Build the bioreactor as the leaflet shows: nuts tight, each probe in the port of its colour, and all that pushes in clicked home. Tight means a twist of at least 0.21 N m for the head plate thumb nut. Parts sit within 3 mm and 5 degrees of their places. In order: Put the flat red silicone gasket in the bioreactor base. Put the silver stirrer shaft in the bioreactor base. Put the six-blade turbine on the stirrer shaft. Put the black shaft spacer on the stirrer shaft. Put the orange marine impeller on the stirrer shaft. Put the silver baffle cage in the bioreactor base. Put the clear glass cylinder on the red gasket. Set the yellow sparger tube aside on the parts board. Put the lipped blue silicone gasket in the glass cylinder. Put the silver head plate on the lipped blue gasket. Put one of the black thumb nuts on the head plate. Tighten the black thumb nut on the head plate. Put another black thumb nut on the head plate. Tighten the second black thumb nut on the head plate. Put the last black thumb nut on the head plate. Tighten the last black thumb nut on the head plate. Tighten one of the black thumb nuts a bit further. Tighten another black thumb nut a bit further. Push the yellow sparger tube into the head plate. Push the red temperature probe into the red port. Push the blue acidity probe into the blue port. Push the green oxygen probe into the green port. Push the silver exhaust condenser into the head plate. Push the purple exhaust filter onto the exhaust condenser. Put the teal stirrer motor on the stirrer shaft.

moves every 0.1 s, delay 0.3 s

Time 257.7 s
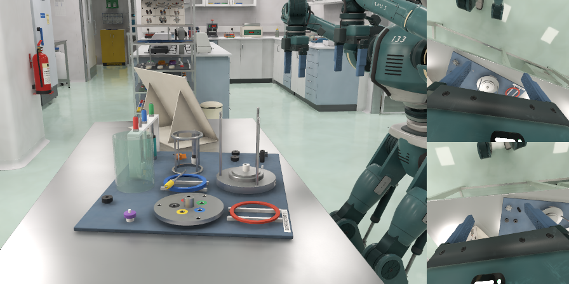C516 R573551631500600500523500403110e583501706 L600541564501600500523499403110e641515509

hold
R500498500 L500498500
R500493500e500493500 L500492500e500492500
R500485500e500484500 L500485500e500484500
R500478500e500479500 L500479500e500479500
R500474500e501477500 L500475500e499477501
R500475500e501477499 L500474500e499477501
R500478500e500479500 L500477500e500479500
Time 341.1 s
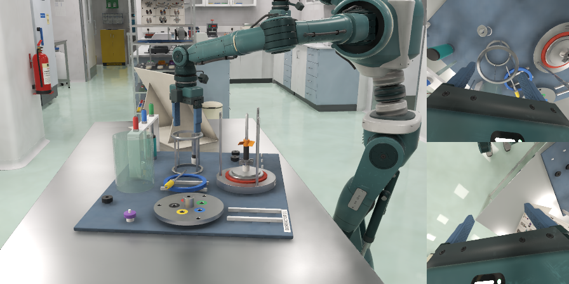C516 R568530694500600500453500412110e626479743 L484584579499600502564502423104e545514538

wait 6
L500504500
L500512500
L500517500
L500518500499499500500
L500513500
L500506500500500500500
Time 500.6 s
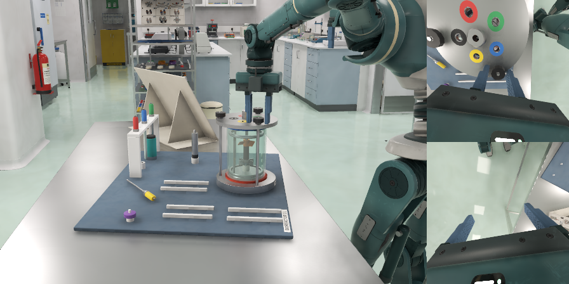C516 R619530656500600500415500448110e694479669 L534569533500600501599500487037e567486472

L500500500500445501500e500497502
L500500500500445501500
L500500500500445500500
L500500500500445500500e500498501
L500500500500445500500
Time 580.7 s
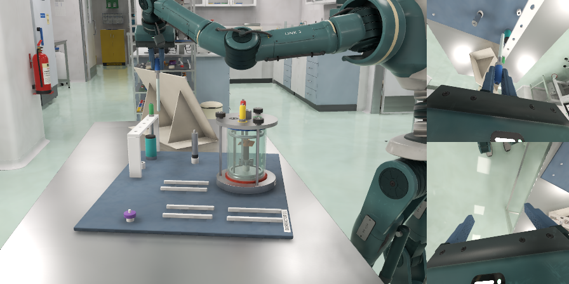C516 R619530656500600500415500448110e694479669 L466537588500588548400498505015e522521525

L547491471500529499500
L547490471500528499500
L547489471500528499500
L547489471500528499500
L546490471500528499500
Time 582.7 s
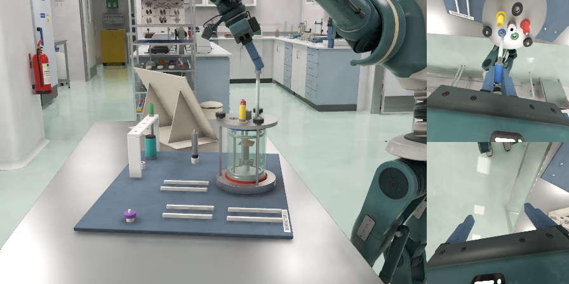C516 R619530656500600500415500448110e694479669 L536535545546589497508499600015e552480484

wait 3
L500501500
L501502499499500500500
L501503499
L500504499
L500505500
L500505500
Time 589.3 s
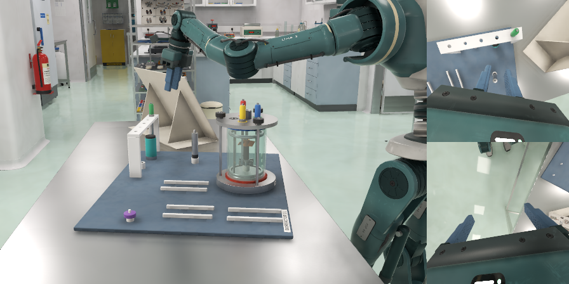C516 R619530656500600500415500448110e694479669 L465558608474595516549499587030e523528545

L478518521504504508500
L489517510
L496512502
hold
L499501500
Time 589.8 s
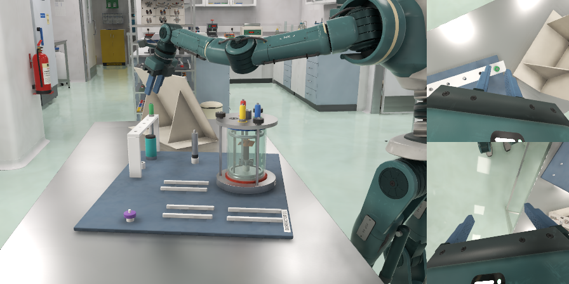C516 R619530656500600500415500448110e694479669 L449565624462588528557499582030e525528559

hold
hold
hold
hold
L500507500500501500500
L500515500
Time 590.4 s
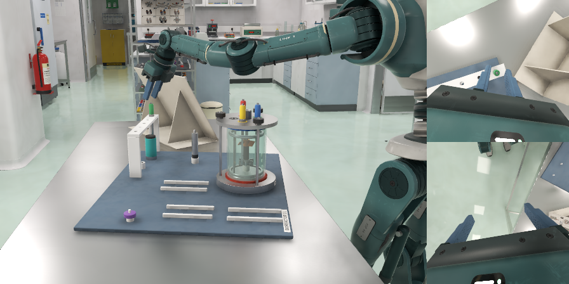C516 R619530656500600500415500448110e694479669 L449568624461588528557499582030e525528559

L501521501
L500523500
L500521500
L500517500
L500510500
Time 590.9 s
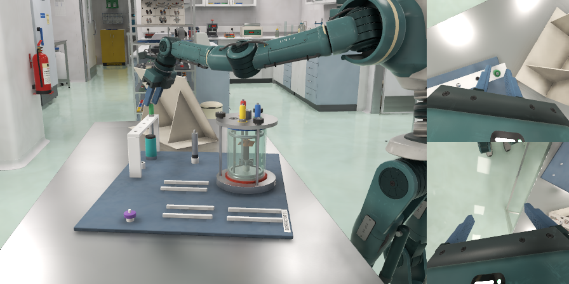C516 R619530656500600500415500448110e694479669 L449576624461588528558499582030e526531559

hold
L500500500
hold
L500500500500500500470
hold
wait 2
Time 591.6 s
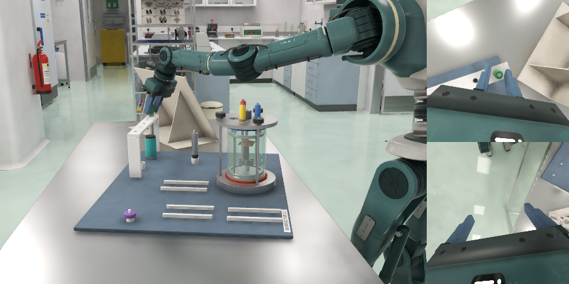C516 R619530656500600500415500448110e694479669 L449580624461588528558499582030e527533560

hold
hold
L500498500
L500491500
L500483500
L500474500
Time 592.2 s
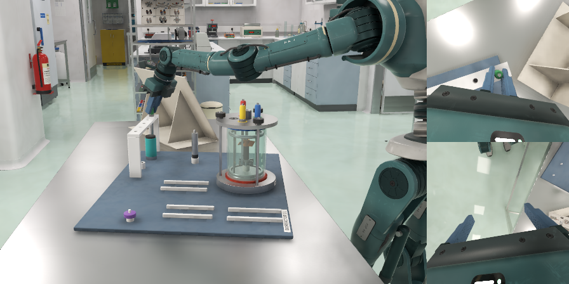C516 R619530656500600500415500448110e694479669 L449580624461588528558499582015e527533560

L501469499
L500467500
L500467500
L500467500
L501467499500501500500
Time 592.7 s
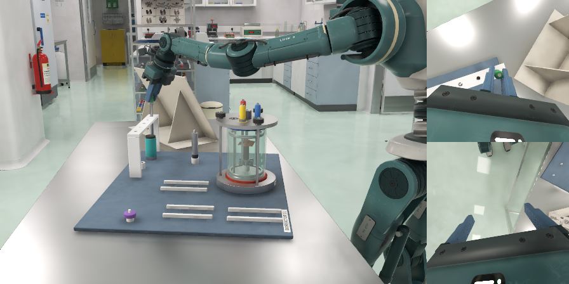C516 R619530656500600500415500448110e694479669 L449567624461588528558499582015e525528558

L507470494500504500500
L515474487500507500500
L526479479500512499500e496509460
L534484474500516499500
L537486470500518499500
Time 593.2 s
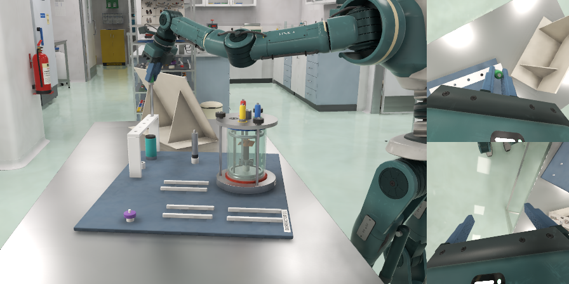C516 R619530656500600500415500448110e694479669 L453549620463587531564500577015e523523553

L538486469500519499500
L539486469500519499500
L540486469500519499500
L539486469500519499500
L539486469500519499500
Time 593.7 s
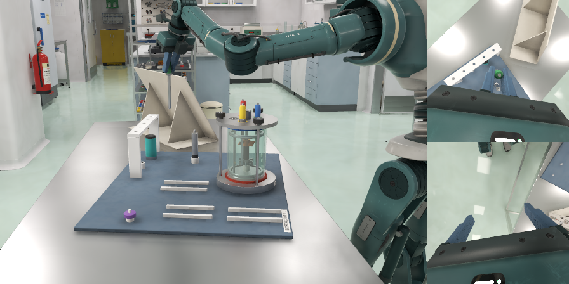C516 R619530656500600500415500448110e694479669 L471542606473587540583501555015e523524526

L539486469500519499500
L539486469500519499500
L539485469501519499500e529449459
L540485469501519499500
L539485468501519499500
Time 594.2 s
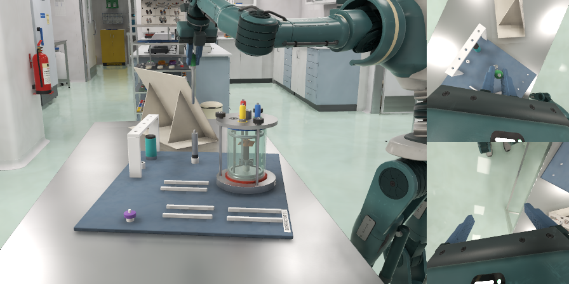C516 R619530656500600500415500448110e694479669 L492534590488588546597502523015e531505500

L539486468500519500500
L539486469500519500500
L539486468500519499500
L538487469500518499500e527500479
L536490470500518499500
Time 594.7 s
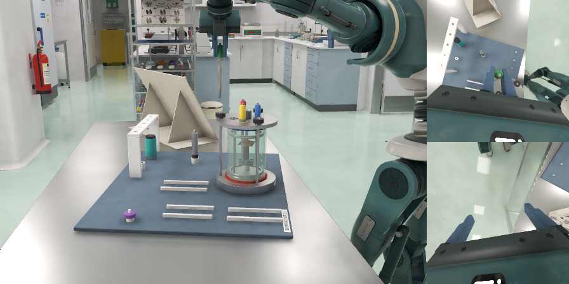C516 R619530656500600500415500448110e694479669 L514527573503588548599502489015e548490483

L532494473500518499500
L527499477500517499500
L520505484500514500500
L514511489500512500500
L508521493500511500500
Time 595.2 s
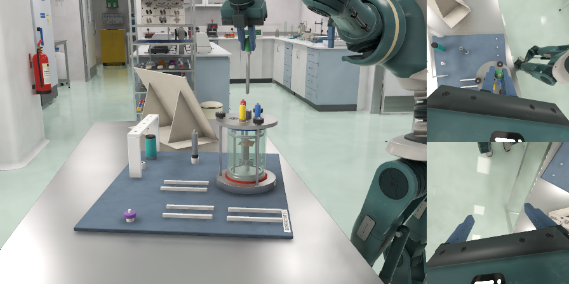C516 R619530656500600500415500448110e694480669 L531523558518588544591501459015e561491473

L503529497500510500500
L501527499500506500500
L500520500500503500500
L500511500
hold
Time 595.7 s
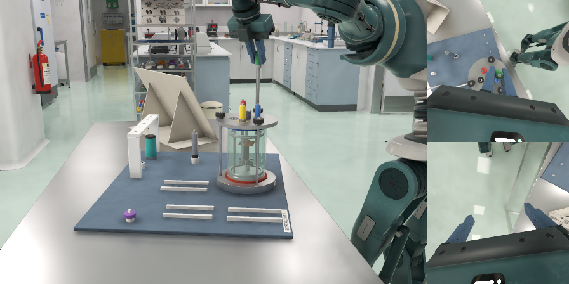C516 R619530656500600500415500448110e694479669 L535534555526588540582502443015e563494472

hold
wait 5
L501500501499500500500
L501501501498500500500
L501502502498500501500
L501503502
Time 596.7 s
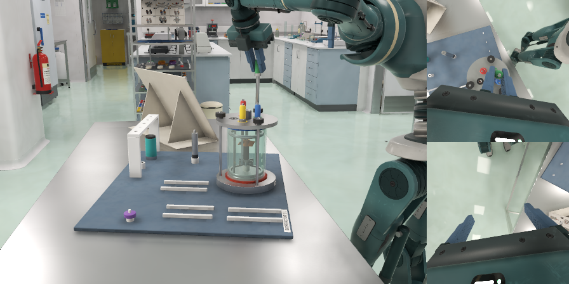C516 R619530656500600500415500448110e694479669 L535537555526588539582502442015e563494472

L501504501
L500505500
L500505500
L500503500
hold
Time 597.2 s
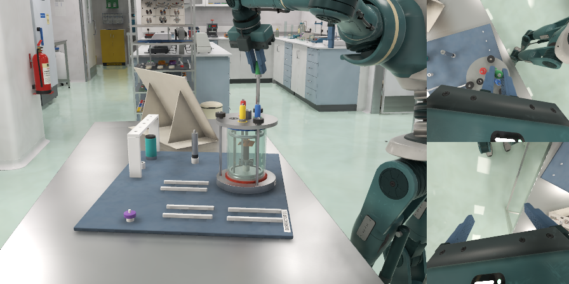C516 R619530656500600500415500448110e694479669 L536539556526589538582501442015e562493472

hold
L500507499
L500514500
L500523500499500500500
L500529500
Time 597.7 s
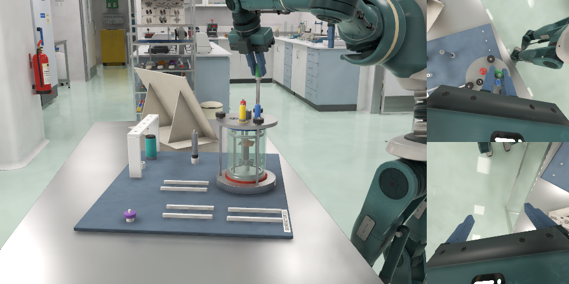C516 R619530656500600500415500448110e694479669 L536540556526589538582501442015e562493472

L500533499
L500534499
L500532499e494504502
L500528499
L500520500
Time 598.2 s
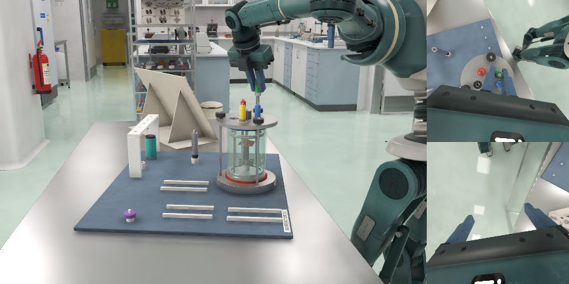C516 R619530656500600500415500448110e694479669 L536554556526589538582501442015e561494473

L500512500
L500507499
L500505499
hold
L500503499
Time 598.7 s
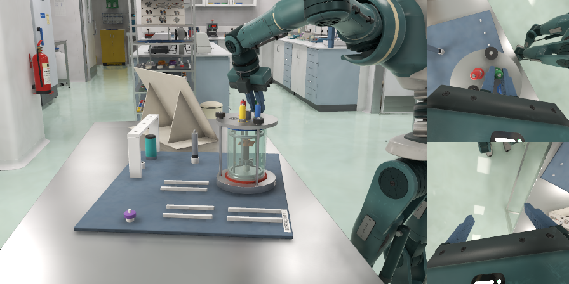C516 R619530656500600500415500448110e694479669 L536566556526589537582501442015e558495474

hold
hold
L500500500500500500500
hold
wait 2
L500500500500500500514
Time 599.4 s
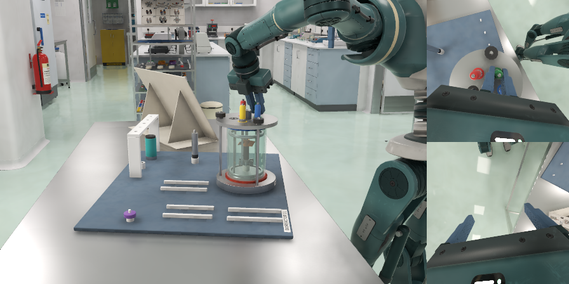C516 R619530656500600500415500448110e694479669 L536566556525589538582501442015e558495474

hold
hold
hold
L500498500
L500491499
L500483499
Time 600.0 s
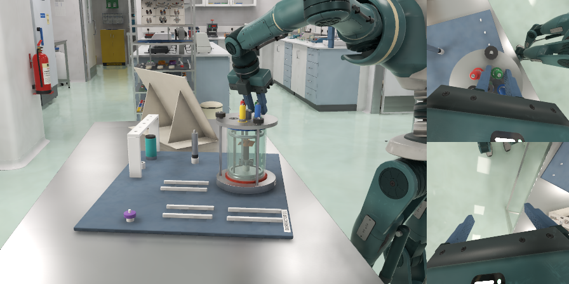C516 R619530656500600500415500448110e694479669 L536566556525589538582501442029e558495474

L501474500
L500470501499498500500
L497473502497495501500
L493482505496493502500
L488492510496492503500
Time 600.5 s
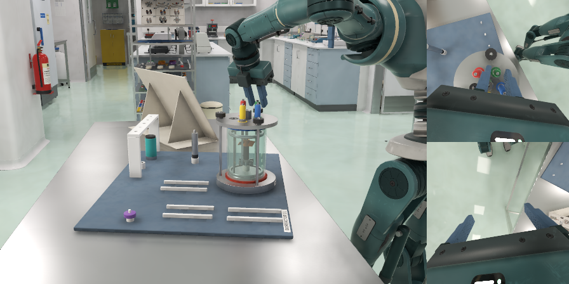C516 R619530656500600500415500448110e694479669 L536556556525589538582501443029e561494473

L482502516495490503500
L475511523493487503500
L469517529492485503500
L465521532492484504500
L464523532492484504500
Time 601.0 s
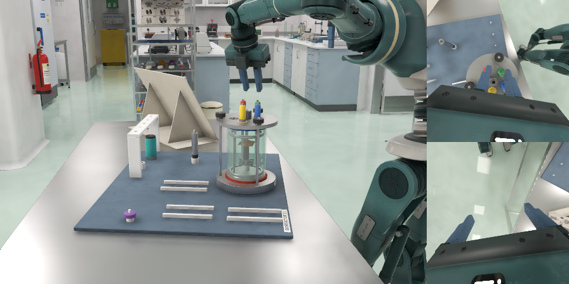C516 R619530656500600500415500448110e694479669 L530552561516593533590501456029e553492478

L464524532491485503500
L464525532491485502500
L464525533491484502500
L465525533491484502500
L465524532491484501500e481537554
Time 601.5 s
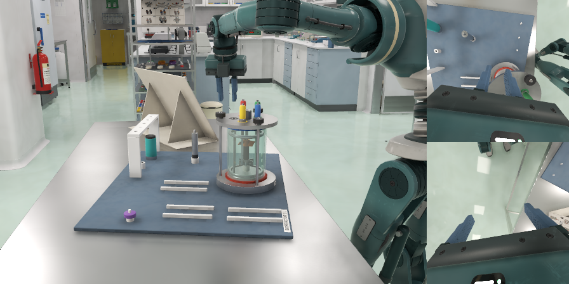C516 R619530656500600500415500448110e694479669 L511564578504598521598500482029e532506498

L467525530491485501500
L472528526492488501500
L480529519494491500500
L489525510
L495517503499499501500
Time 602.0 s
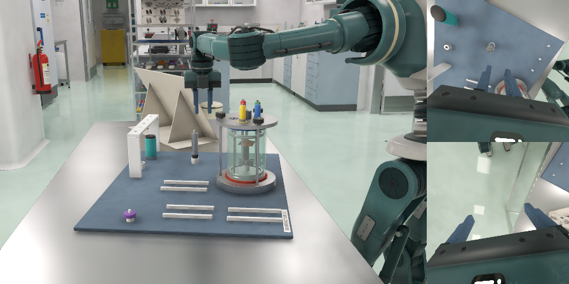C516 R619530656500600500415500448110e694479669 L493577594500600506599499511029e523525526

hold
hold
L500500500
hold
hold
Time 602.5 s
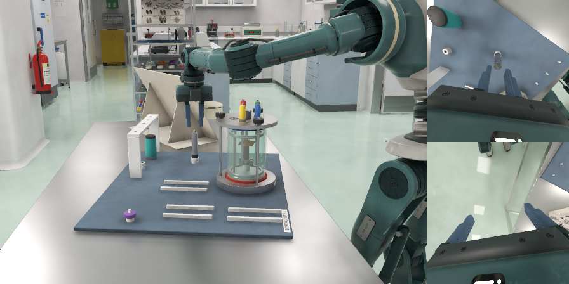C516 R619530656500600500415500448110e694479669 L488587598500600502598500517029e523529531

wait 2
L500508500500500500508
L500516500
L501521500
L500522499
L500521500
L500517500
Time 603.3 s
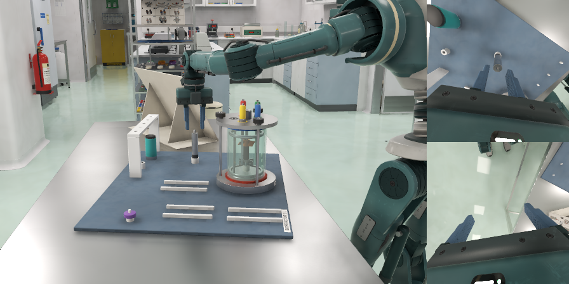C516 R619530656500600500415500448110e694479669 L488591598500600502599500517037e523531532

L500509500
hold
L500500500
hold
L500500500500500500463
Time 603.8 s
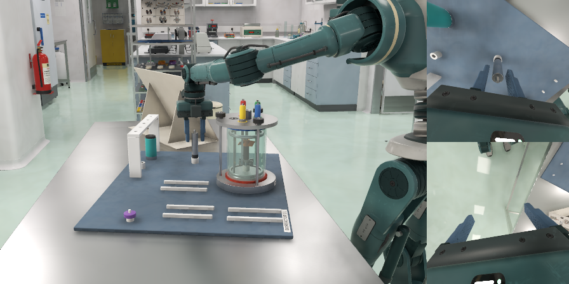C516 R619530656500600500415500448110e694479669 L488599598500600502599500517037e524533533

hold
hold
hold
hold
hold
L500499500
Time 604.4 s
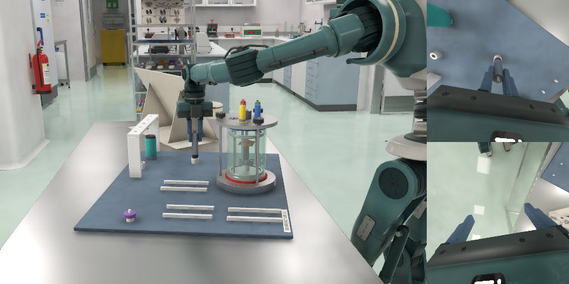C516 R619530656500600500415500448110e694479669 L488599598500600502599500517020e524533533

L500492500
L500482500
L500469500
L500460500
L502453497
L506451491
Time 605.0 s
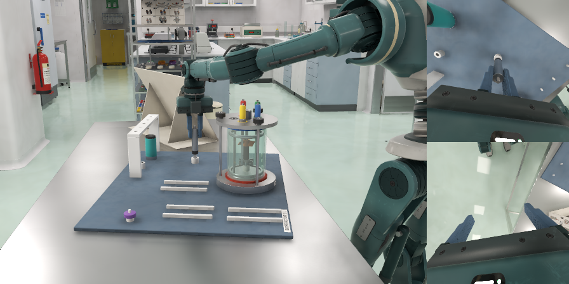C516 R619530656500600500415500448110e694479669 L488592598500600502599500517020e523531532

L511453483
L515457476
L518463470
L521468466
L523472464
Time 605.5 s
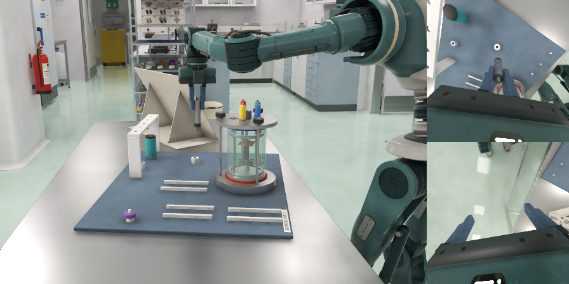C516 R619530656500600500415500448110e694479669 L493568591499600502599501517020e523522523

L524474462
L524474461
L524475461
L525476461
L524477461
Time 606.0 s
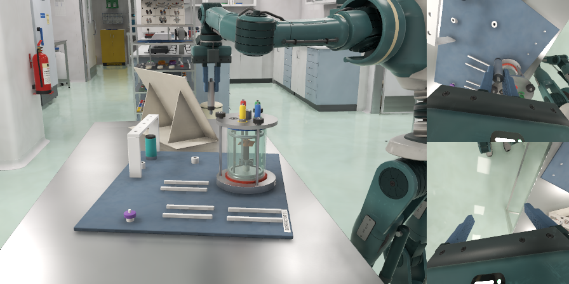C516 R619530656500600500415500448110e694479669 L505552572499600501599501517020e530509502

L522482465e530482467
L519490470e527488474
L512506481e520491482
L506519490e511494492
L502522497e504499497
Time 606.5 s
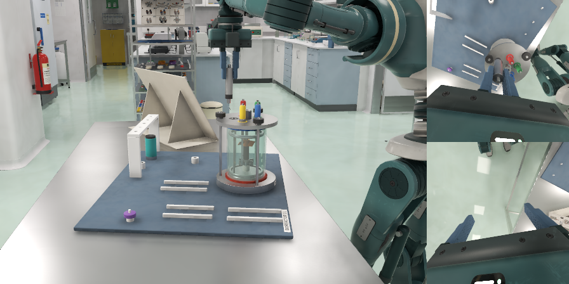C516 R619530656500600500415500448110e694479669 L518542552499600501599501517020e545498484

L500517499
L500509500
L500503500
hold
hold
